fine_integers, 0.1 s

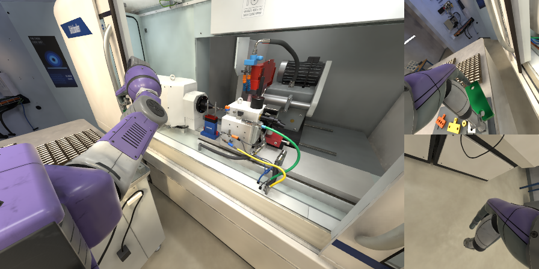R 59 -372 640, -48 4 -88, 68 -62 -39, 13, tips 14 27 125, 15 67 125, 6 43 74, -10 40 66. L 372 722 1210, -2 2 -100, 34 -94 -3, 60, tips 15 6 125, 15 -94 126, 7 -45 63, -10 -42 56. Base. Head 37 31. Camera 76 55 1456, 68 52 -52, 60 -80 0
5946,-37204,63971,-25512,-12138,6219,1310,1439,2698,12462,1507,6668,12545,620,4349,7417,-980,4016,6563,37172,72209,121032,-30666,-5435,281,6035,1455,616,12469,1501,-9354,12593,670,-4483,6329,-993,-4246,5621,0,0,0,6494,5488

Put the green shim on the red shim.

5953,-37209,63967,-25511,-12138,6217,1281,1453,2754,12413,1492,6578,12490,634,4322,7402,-978,4016,6572,37179,72197,121016,-30666,-5437,238,4532,1489,-1246,12741,1583,-7518,12691,669,-4482,6248,-991,-4321,5543,16,-1,-2,6488,5488
